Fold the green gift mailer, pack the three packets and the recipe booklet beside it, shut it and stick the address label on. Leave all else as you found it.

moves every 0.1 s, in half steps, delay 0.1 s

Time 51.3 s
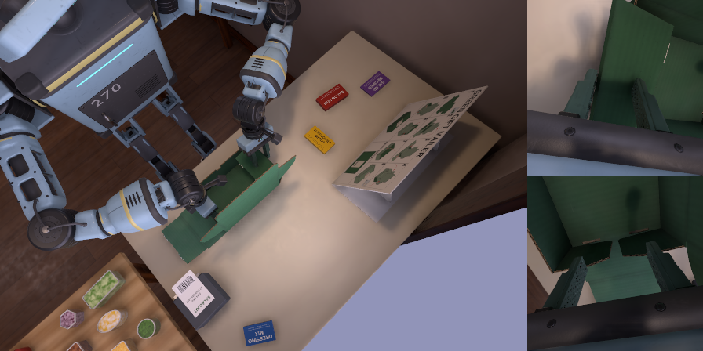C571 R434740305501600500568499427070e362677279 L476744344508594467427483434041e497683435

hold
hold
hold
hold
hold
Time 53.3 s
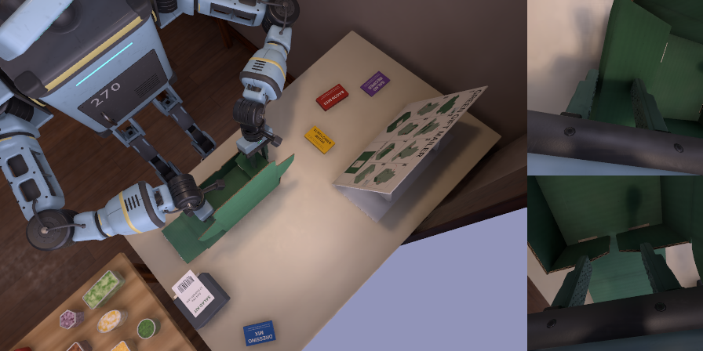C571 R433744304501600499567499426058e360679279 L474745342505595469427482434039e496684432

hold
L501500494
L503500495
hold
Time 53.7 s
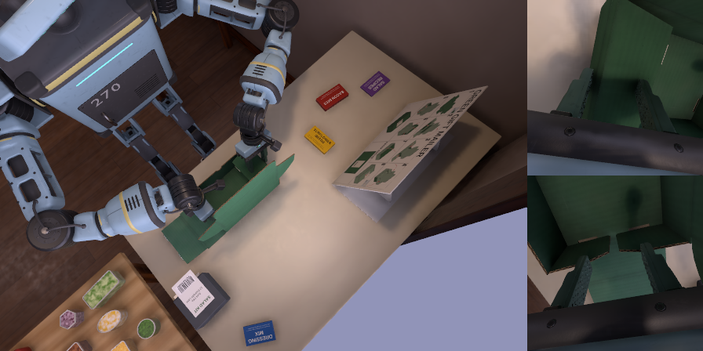C571 R433744304501600499567499426058e360679279 L473746340502595469428480434050e496685430

hold
hold
L505510494498500499497
L508520493497500496500
L508526493499500488496
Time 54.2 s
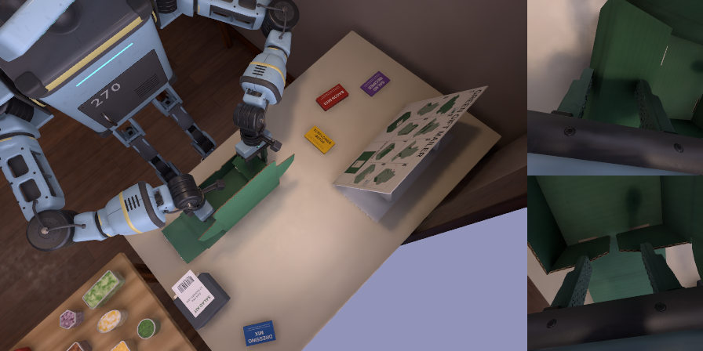C571 R433744304502600499567498426058e360679279 L473746340503595468428480434048e496685430

L509526496501498480489
L508530497499498472500
L506534496494498468490e491516486
L510532498491498469491
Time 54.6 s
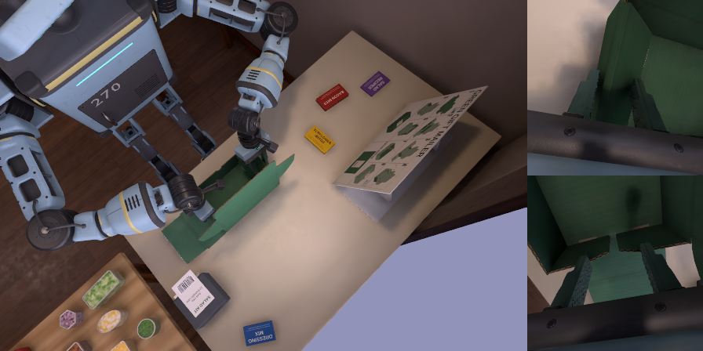C571 R433744304501600499567498426058e360679279 L475751339516593467426490433037e494688428

L506528496489500474490
L508520502492500485490
L510510503495500493489
L506508501499500497491
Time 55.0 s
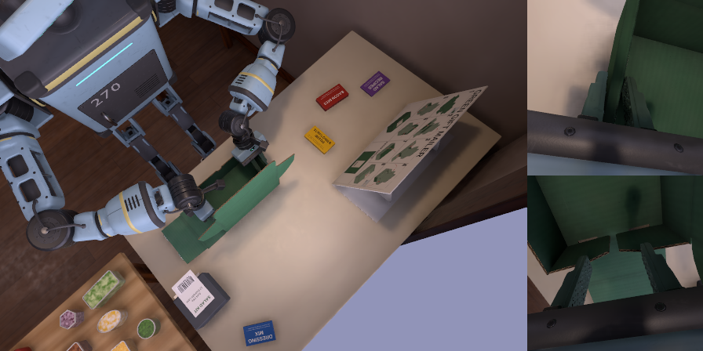C571 R433744304502600499567499426058e360679279 L477755340535586462426500433019e493691428

L501506498500500500493
L500504496499500502495
L498504495
L498510495
L500520496
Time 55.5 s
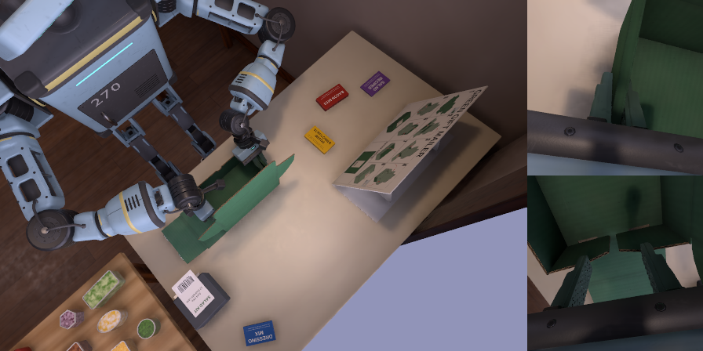C571 R433744304502600499567499426058e360679279 L478756341536585461426501433008e493691429

L499528497
L499536497
L499542497
L499546497501500503509
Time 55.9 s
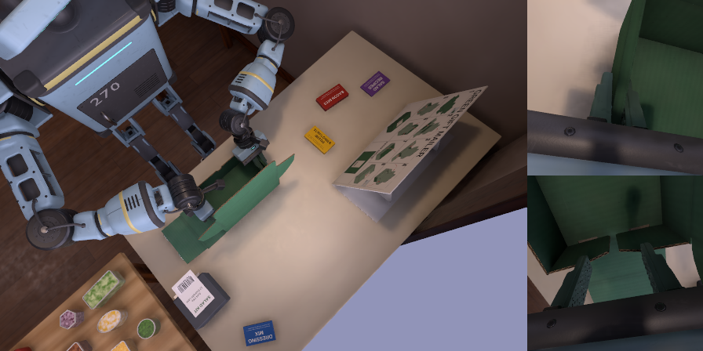C571 R433744304502600499567498426058e360679279 L478756341536585461426501433009e492691429

L499548497
hold
hold
hold
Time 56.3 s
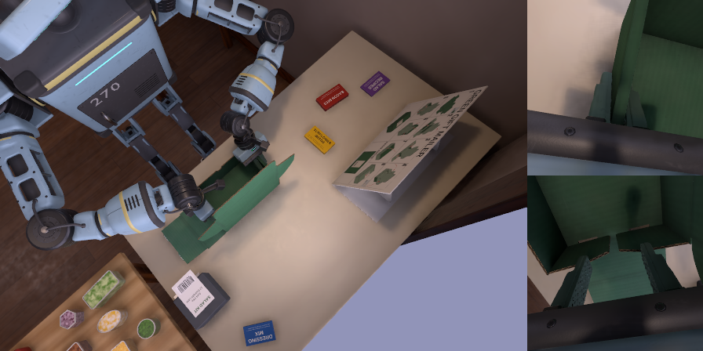C571 R433744304502600499567498426058e360679279 L478758341535586462426501433010e492692429

L503530495
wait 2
R495526497 L503528495
R493514496502500505460 L503524495
R493498496501500503460 L503522495
R496482495500504500460e496482494 L503518495
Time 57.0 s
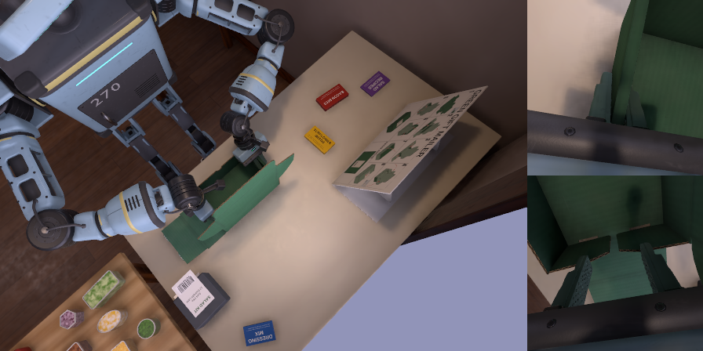C571 R432745304500600500567500426050e360679279 L478759341535586462426500433010e492693429

R492478489500514500464 L503516495
R484488483499522502500 L503514495
R479498480502528501500 L502512496
R478502477502532501500
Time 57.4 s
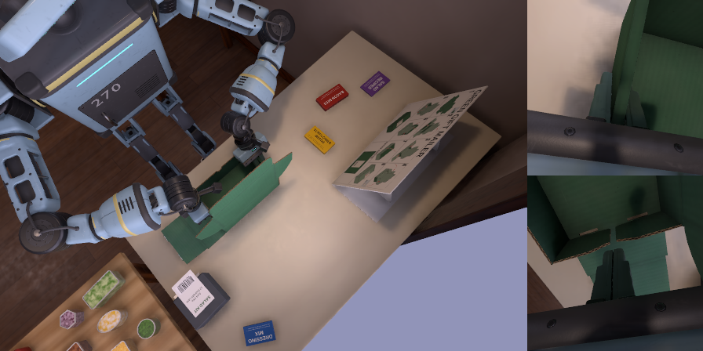C571 R430741302500600499560500420000e357677277 L478759341534586462426500433010e492692429

R476506476500534500500
R474506476500534500500
R473508475500538500500
R470512471500542500500
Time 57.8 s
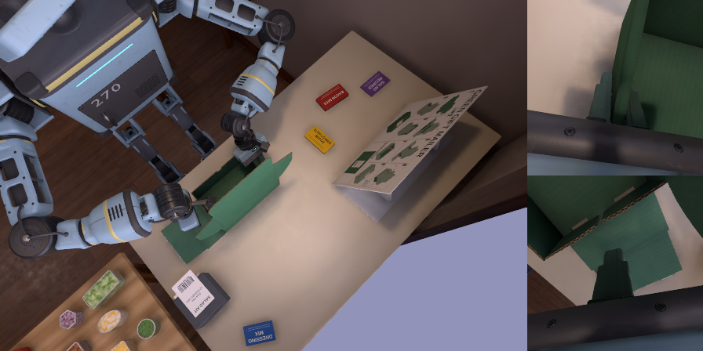C571 R425741296500600500537500407000e351677274 L478759341534586462425500433009e492692429

R465520468502548501500
R460526464502556501500
R454532458500562500500e452508493
R451534455500566500500
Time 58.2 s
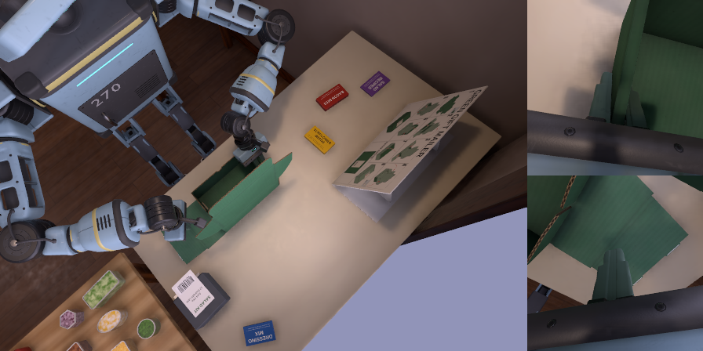C571 R417744289500600500501500400000e342680273 L478759341534586462425500433009e492692429

R450536454500568500500
R449538456500570500500
R450536454500570500500
R455534457500564500500
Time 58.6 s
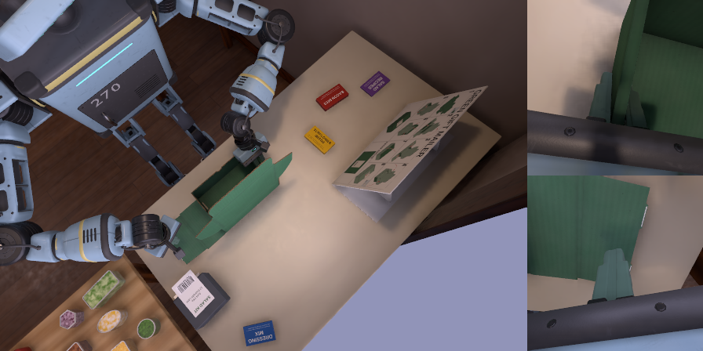C571 R406751279500600500450500413000e330682272 L478759341534586462425500433009e492692429

R471522474500538500500
R490508493500512500500
hold
hold
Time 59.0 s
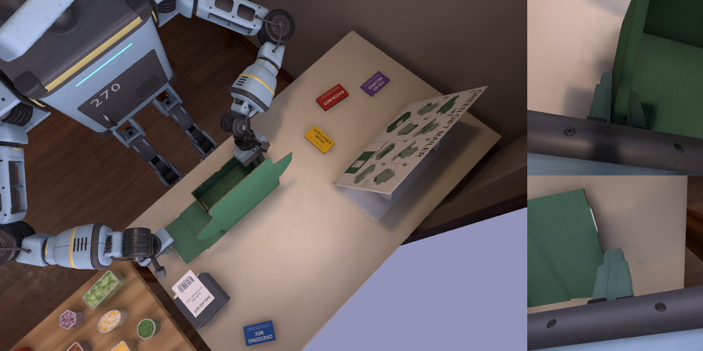C571 R400755273500600500426501432000e324684272 L478759341534586462426500433009e492692429

R499530502e506506501
R500550504500502500500
R504536506
R510508507
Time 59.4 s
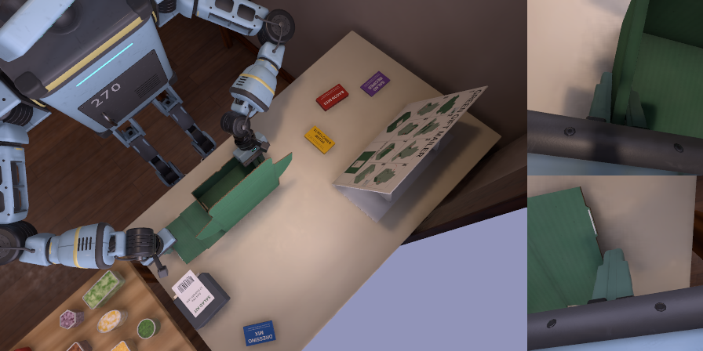C571 R399759274500600500426500432000e325685273 L478759341534586462426500433009e492692429

R514478512505500494500
R520458517514500487500
R533452528518498482500
R543458538520498479500
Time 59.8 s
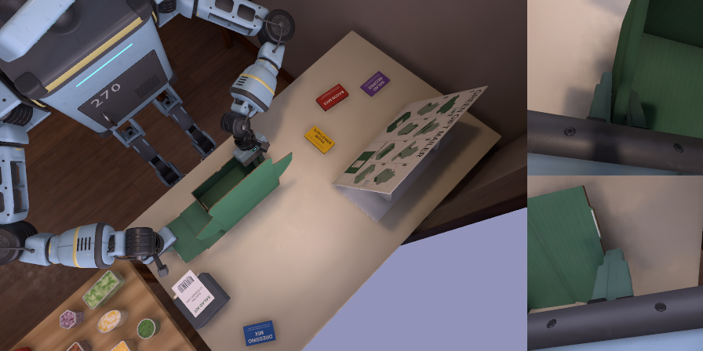C571 R401758275503600503426504433000e324685273 L478759341534586462426500433010e492692429

R556478549521500477500
R559502555520500479510
R543506538515500483500
R525498522511500488530
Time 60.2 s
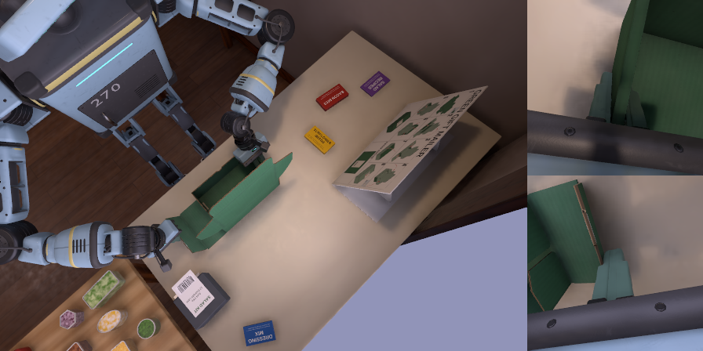C571 R410751284518597517428524435000e325686273 L478759341534586462426500433010e492692429

R523482521507500490500e505494498
R522466518505500496527
R526462520
R531468527500500500524
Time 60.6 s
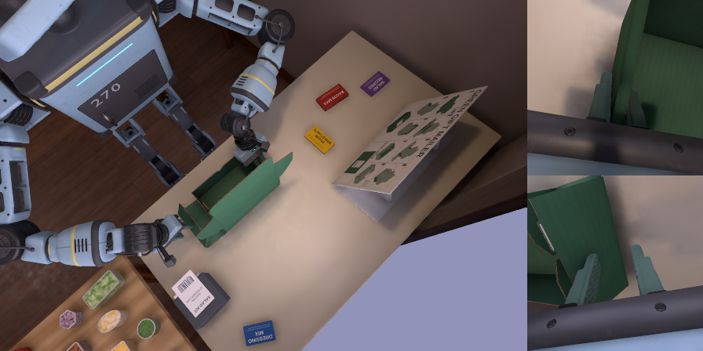C571 R416747289526594523430535437044e326686273 L478759341535586462426500433010e492692429

R539480534
R544492536500500500511
R546506537
R545516539500500500495
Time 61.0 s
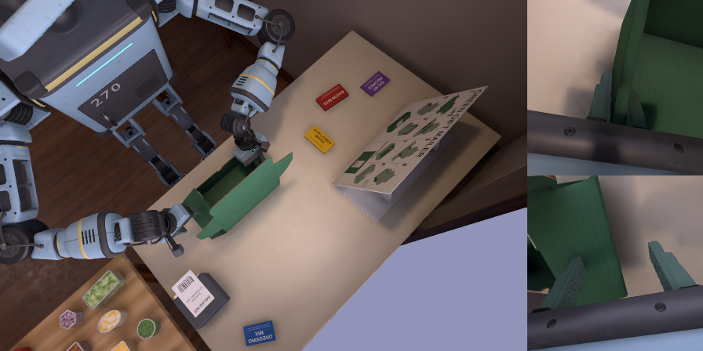C571 R424742296526594523430535437076e334686273 L478759341535586462426501433010e492692429

R541520534
R533520528499500502486
R524514519494500504500
R516510513492502503492
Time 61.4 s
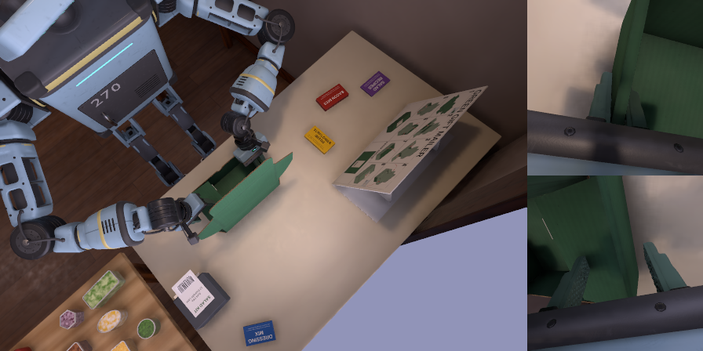C571 R433745304525594523430534437057e343689276 L478759341534586462426500433010e492692429

R511510505488502501500e519494503
R508512502482504500497
R505516496475504501500
R503520495470504498496
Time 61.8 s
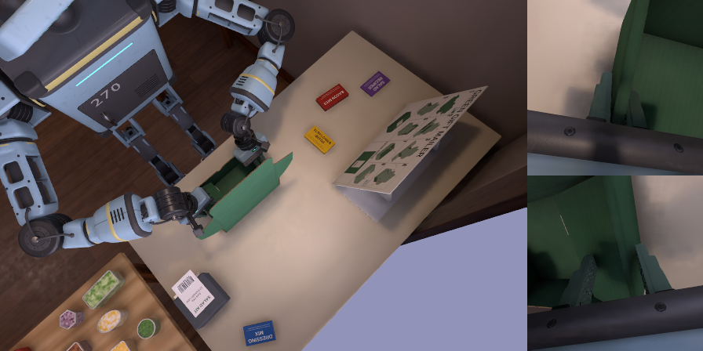C571 R436747306525596513429528436046e348688277 L478759341535586462426500433010e492692429

R502520492466506496500
R502522492464504495494
R501522489463504492500
R501524489464504491490
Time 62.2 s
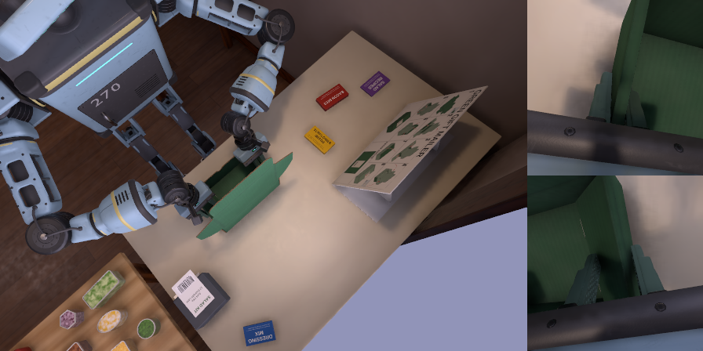C571 R436751305528595488427513433037e351689279 L478759341535586462426500433010e492692429

R498524490467502490491
R500520491471500490490e507512508
R497516489481500493487e501506503
R494508490491500495500
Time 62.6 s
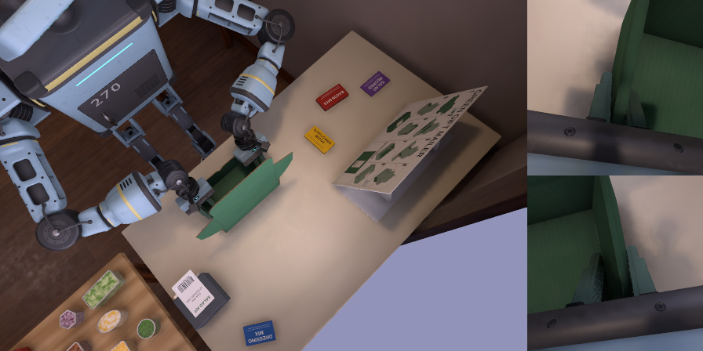C571 R435755303534587465426501433023e353693281 L478759341535586462426500433010e492692429

R496508494496500498492
R496508494499500502492
R500506496502500501494
R502504496502500501495
